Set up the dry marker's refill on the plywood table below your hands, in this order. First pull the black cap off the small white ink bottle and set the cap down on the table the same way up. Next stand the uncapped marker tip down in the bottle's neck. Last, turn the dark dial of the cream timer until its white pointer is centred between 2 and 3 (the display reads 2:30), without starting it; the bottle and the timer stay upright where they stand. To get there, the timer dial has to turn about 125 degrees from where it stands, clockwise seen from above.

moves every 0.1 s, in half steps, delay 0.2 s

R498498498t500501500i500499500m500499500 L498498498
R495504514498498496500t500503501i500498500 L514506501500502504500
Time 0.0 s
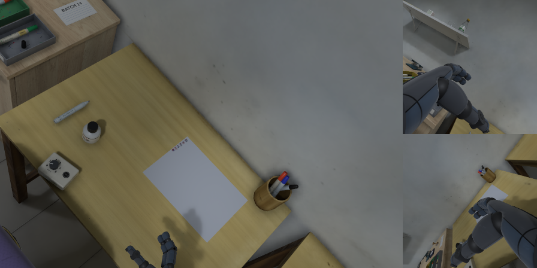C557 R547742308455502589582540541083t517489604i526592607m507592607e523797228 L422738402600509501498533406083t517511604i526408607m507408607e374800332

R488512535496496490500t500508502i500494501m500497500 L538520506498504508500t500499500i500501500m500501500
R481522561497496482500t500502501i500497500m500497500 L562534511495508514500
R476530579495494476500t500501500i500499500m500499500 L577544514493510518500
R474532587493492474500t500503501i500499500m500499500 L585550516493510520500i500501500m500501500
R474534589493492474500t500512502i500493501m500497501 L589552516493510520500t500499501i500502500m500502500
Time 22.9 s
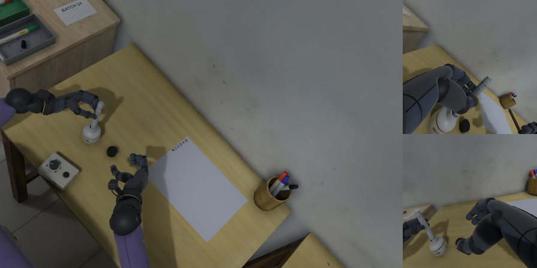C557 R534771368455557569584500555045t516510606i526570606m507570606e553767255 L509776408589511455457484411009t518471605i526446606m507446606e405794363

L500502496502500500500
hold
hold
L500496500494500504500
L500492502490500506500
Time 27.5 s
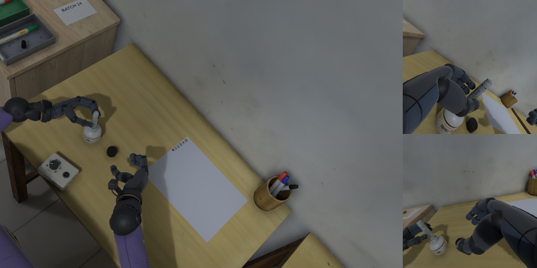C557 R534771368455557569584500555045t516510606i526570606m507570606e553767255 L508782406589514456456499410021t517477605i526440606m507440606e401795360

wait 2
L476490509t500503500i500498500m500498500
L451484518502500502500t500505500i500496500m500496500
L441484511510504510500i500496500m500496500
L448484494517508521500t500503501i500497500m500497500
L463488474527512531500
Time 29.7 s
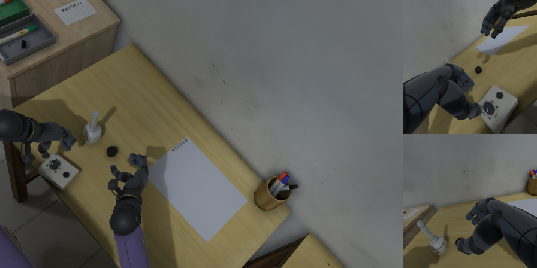C557 R534771368455557569584500555045t516510606i526570606m507570606e553767255 L487781377512599491421504439039t516487606i526432606m507432606e400777384

L497500486508504510500
L498498490506502506500
hold
L498496498
hold
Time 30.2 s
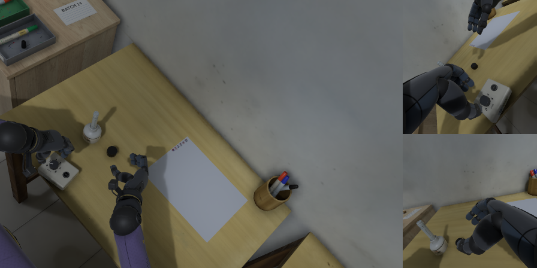C557 R534771368455557569584500555045t516510606i526570606m507570606e553767255 L486782373500600500418500443040t516488606i526432606m507432606e406775384

hold
hold
L502520498t501497500i500502500m500501500
L506542498t501493500i500505500m500502500
L504544500t500497500i500502500m500501500
L502534500t500494499i500505499m500502500
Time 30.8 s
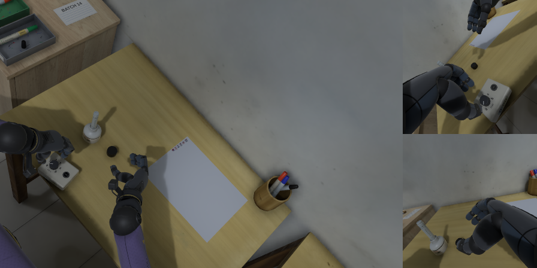C557 R534771368455557569584500555045t516510606i526570606m507570606e553767255 L487783373500600500418500443039t516487606i526432606m507432606e406776384

L500530498t500502500i500501500m500501500
L500526498t500502500
L498518498
L498510498
hold
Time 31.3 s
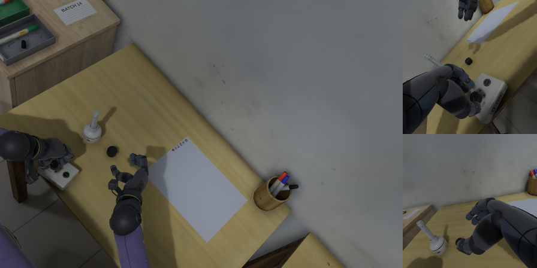C557 R534771368455557569584500555045t516510606i526570606m507570606e553767255 L487793373500600500418500443032t517483605i526435606m507435606e402779381

L500500498
Lt500494500i500506500m500506500
Lt500488500i500512500m500512500
Li500512500m500512500
Lt500494500i500502500m500502500
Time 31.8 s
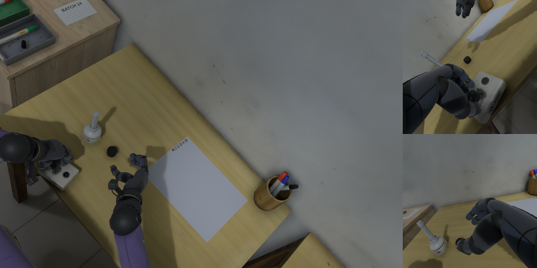C557 R534771368455557569584500555045t516510606i526570606m507570606e553767255 L487795373500600500418500443031t517483605i526437606m507437606e401780381

Lt500497499i500500499m500499499
Lt501492497i500504497m500500498
L498498500t501490497i500507497m500503498
hold
Lt500489497i500509497m500505499
